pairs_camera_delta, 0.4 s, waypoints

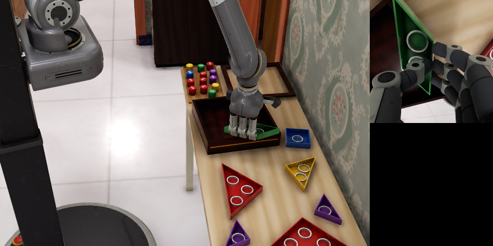R 198 21 1679, 6 70 71, -35 68 -64, 0, tips 0 -11 175, 30 9 178, 0 9 178, -30 9 178. Base. Camera 1814, 0 -80 -60

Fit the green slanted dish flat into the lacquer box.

position x=-21 y=-23 z=+30 rotation rx=-0.2 ry=-25.6 rz=-19.3 thumb thumb_x=+0 thumb_y=+27 thumb_z=-16 index index_x=+0 index_y=-16 index_z=-7 middle middle_x=+0 middle_y=-16 middle_z=-7 ring ring_x=+0 ring_y=-16 ring_z=-7
